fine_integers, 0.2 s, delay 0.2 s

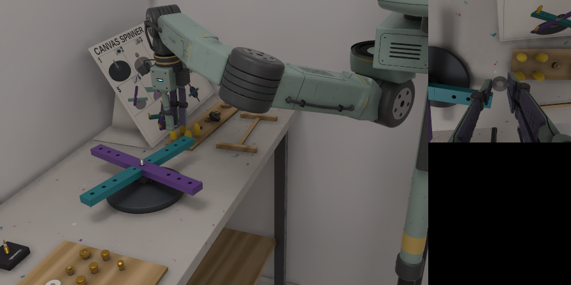R 687 110 99, 0 0 -100, 2 -100 0, 28. Camera 37 1022 595, 45 -77 -45, -87 -49 -5
68746,11013,9881,31381,318,26,2767

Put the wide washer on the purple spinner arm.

67292,21192,11400,31430,333,6,1837
